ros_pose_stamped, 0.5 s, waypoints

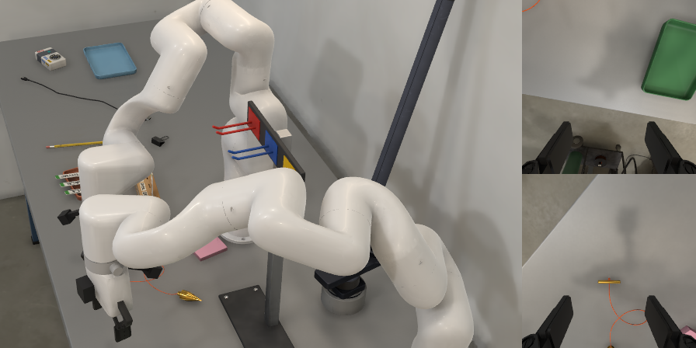R 421 -346 66, 0 0 -100, -81 -58 0, 89. L 528 -74 167, 0 0 -100, 0 100 0, 89. Camera 946 985 1352, -46 -65 -60, -83 56 4
right_pose: {position: {x: 0.4207, y: -0.3464, z: 0.0664}, orientation: {x: 0.889, y: -0.458, z: -0.001, w: 0.000}}
right_gripper: {position: 0.0890}
left_pose: {position: {x: 0.5283, y: -0.0741, z: 0.1665}, orientation: {x: 0.000, y: 1.000, z: 0.000, w: 0.000}}
left_gripper: {position: 0.0890}

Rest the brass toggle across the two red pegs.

right_pose: {position: {x: 0.4214, y: -0.3453, z: 0.0222}, orientation: {x: 0.894, y: -0.449, z: -0.002, w: 0.001}}
right_gripper: {position: 0.0520}
left_pose: {position: {x: 0.5284, y: -0.0743, z: 0.1666}, orientation: {x: 0.000, y: 1.000, z: 0.000, w: 0.000}}
